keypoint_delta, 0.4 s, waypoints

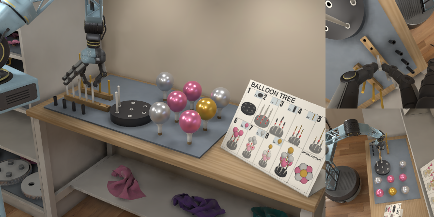R -333 774 1916, -10 99 -3, -95 -10 -30, 7, tips 0 -16 176, 30 125 157, 0 14 179, -30 125 157. Camera 910, 0 43 90, 100 0 0

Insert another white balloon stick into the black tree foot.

R500472500494500499507502503t500521490i500489509m500468482r500489509
